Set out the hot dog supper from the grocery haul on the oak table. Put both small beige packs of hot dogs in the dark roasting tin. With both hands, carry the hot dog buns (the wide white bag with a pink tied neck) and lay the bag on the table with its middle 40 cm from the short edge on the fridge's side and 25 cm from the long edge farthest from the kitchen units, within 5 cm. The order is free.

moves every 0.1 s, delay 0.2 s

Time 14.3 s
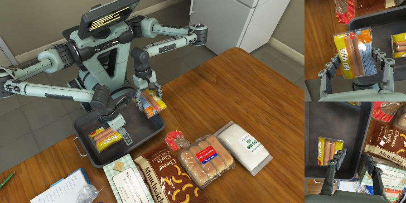C553 R480686345526597498556484419038e382629366 L492692389515597479419500442089e550647451

R545497475498499486471e521511493 L473518486
R546499475498500486500e522513493 L485526492
R545502475498500487500e525514493 L494530497
R545505475499500488500e529515494 L498531499
R544507475499500489500 L500530500
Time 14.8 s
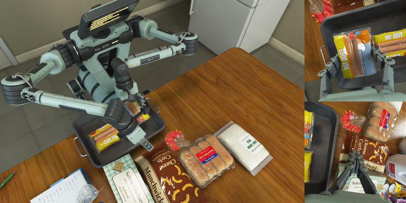C553 R503684333545589497552470420000e396635362 L480702383515597479418500443089e542651441

R542510476498500490500 L500526501
R539511478498500491500 L500520501500500500525
R531510483498500492500 L500511500
R521508488499500494500 L500503500
R510505493
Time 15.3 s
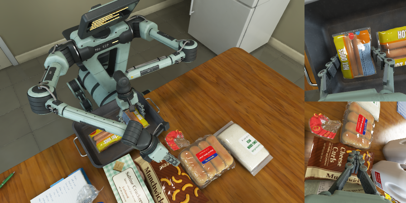C553 R525688320560580496547460421000e413645360 L479716382515597479418500443090e543658440

hold
R500500500499501499500
hold
hold
hold
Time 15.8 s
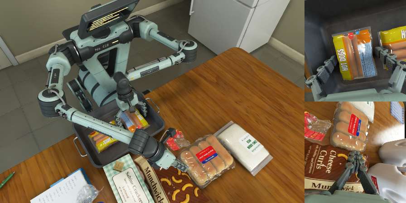C553 R529690318564577495545458421000e415647360 L479716383515597479418500443114e543658440

hold
L500486500
L501471500
L504460499
L508455498500500500492
L516460495499497502500e505479511
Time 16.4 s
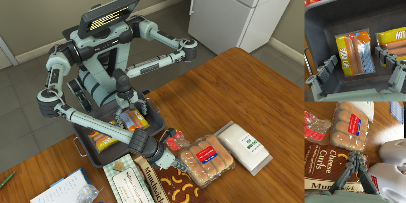C553 R529690318564577495544458421000e415647360 L480708383515597479418500443114e542653441

L524469492498493504477e510488514
L529480490496488506500e514497516
L531489490495486507462
L535492488494485507500
L540493487494484508465
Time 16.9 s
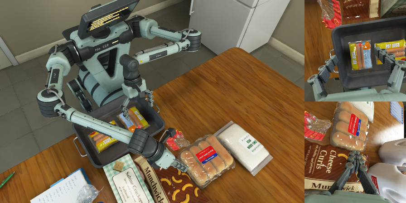C553 R529690318564577495544458421000e415647360 L491690379511597476426492433102e549648449

L543494486494485508500
L543493486494485508479
L543493486495485508500
L543494486495485507475e510504515
L542494486494485507500e509502515
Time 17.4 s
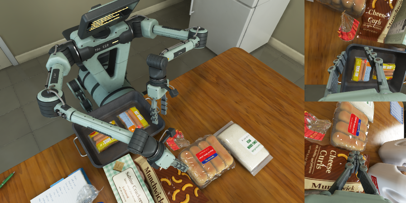C553 R529690318564577495544458421000e415647360 L514686371503595468451474417050e557653459

L541493487494484507475
L538495488494484507500
L535497489494485508476
L533498490494485508500
L532499489494485507500
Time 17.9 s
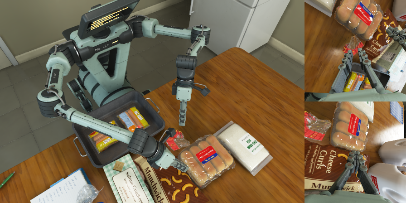C553 R529690318564577495544458421000e415647360 L536683363500591459483460410013e561656465

L538501487495486506500
L546503485495487506500
L549506484495486507500
L548508485494485507500e500505498
L545509485494485507500e499504497
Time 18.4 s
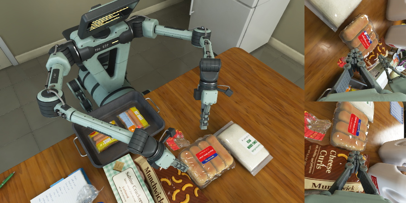C553 R529690318564577495544458421000e415647360 L558684356500587451513451414000e562660466

L541510487494486507500
L531509490496489505500
L521506493497493503500
L509502495498496501500
hold
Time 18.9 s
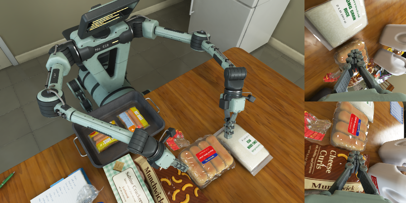C553 R529690318564577495544458421000e415647360 L580689349502582443541448425000e561663463

L500500500
hold
R501502500500499500500 L500502500
R501511501 L498511502500499500500
R502522502500498500500 L498522503
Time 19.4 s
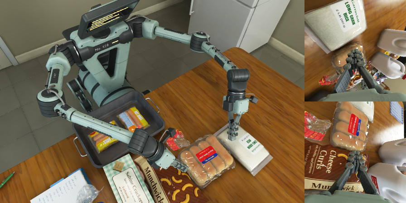C553 R529690318564577495545458421000e415647360 L581689348503582443542447426000e561663463

R502529501 L499529502500499500500
R502531501 L498530500
R502527502 L497527499
R503522503 L497522499e501508503
R506514504 L494513497
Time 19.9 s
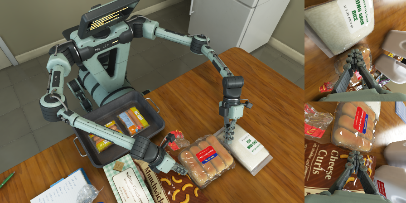C553 R530703318564577496546458422000e415654359 L580702349504582443543447427000e562671466

R509506505 L490505494
R510503506 L489502494
R511502507 L489501494
R508502506 L492500495
R505499505 L495498497
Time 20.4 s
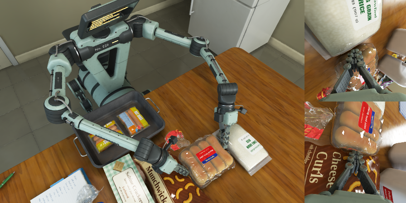C553 R534708320564577496546457422000e418656359 L576707347504582443543447427000e562672465

R503491505 L495490498
R502482506 L494480499
R502474506e500485503 L494473500
R502468506 L494469501
R501468506 L494468501e499485499
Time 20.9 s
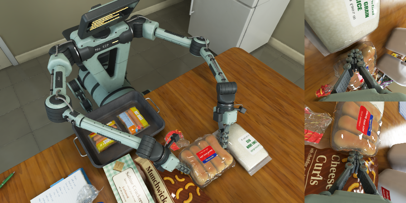C553 R534702321563577496546458422000e418652360 L575701347504582444543448427000e562669464

R501469506 L494469500e498483498
R501473505 L494474500
R502479504 L494480499
R502487504 L495487498
hold
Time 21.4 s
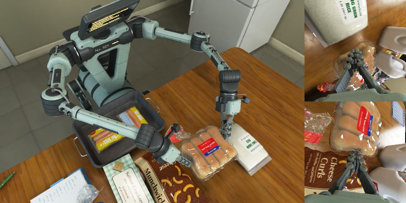C553 R533689323563577496546458422000e418646362 L574688349504582444543448427000e561662464

hold
hold
hold
hold
hold
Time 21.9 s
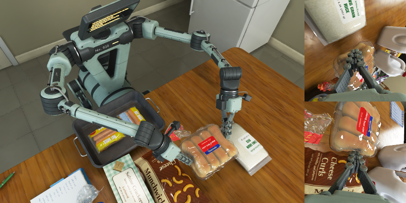C553 R533687323563577496546458422000e417645362 L574686349504582444543448427000e561661464

hold
hold
hold
hold
R509497513501499498500 L502498509
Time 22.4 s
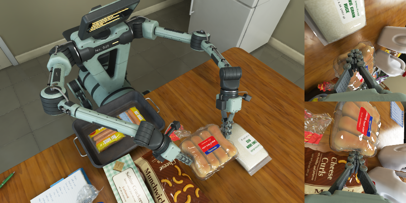C553 R533687323563577496546458422000e417645362 L574686349504582444543448427000e561661464

R515498525501499497500 L509498520
R520498536502499497500 L515497530
R523497541502499496500 L517498535500502500500
R525498544502498495500 L520498539
R525498546503498495500 L521498540e510502538
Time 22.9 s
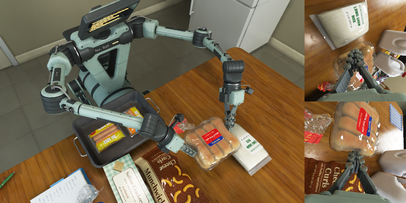C553 R542688338567575498545457421000e419644362 L583687363505582444542447426000e566664475

R525498546503498496500e512492507 L520497540
R526497546503498496500 L520497540500502500500
R526496547502499495500 L521497541
R525499546502499495500 L521499540
R525498546503498495500 L521498540500501500500
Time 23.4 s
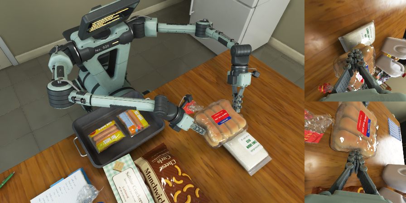C553 R553688359571571502544458421000e425640366 L595686384505582444541447426000e571665496

R525498546503498495500 L520498540
R525498546502498495500 L521498540500502500500
R525498546502499495500 L521498540
R525498546503499496500 L521498540501501500500
R525498545503498495500e523491519 L520499540
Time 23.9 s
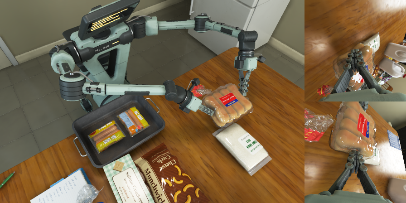C553 R567688384576565506542458420000e435637372 L609686409505583444540447425000e571667512

R523501542503498494500e522492519 L519501537500502500500
R521504538503498494500e520496517 L517504532
R517508530e518499515 L513509524500501500500
R513512523e516499514 L509513518
R510517517e514500513 L505517512
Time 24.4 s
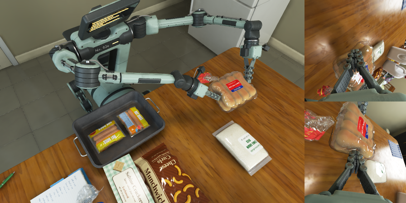C553 R577691402580559510541458419000e447634381 L619689426505583445539447424000e569668524

R507520512e513502511 L503521508
R505522508e511503509 L500524504
R504523505e510503508 L498524501
R503521504e510503508 L497522499
R502517502e508502508 L498518498
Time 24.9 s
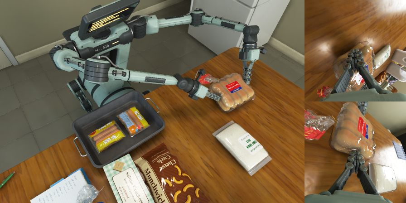C553 R579704407580559510542458419000e453635387 L622701431505583445539447424000e568671530

R502509502500500499500e505501505 L498509498
R501501502e502500502 L498502499
R496499499e498495501 L503500501
R491500496e494490501 L509500503
R488499494 L512499505
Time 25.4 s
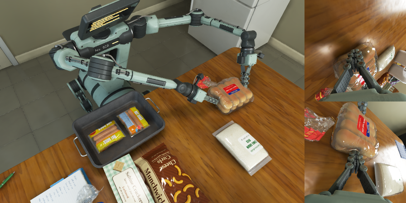C553 R578709406580559510541458419000e455634389 L623706431505583445539447424000e568672530

R486499493 L514499507
R485499493 L515499507
R486500493 L514499507
R492500495 L508500504
R497500498
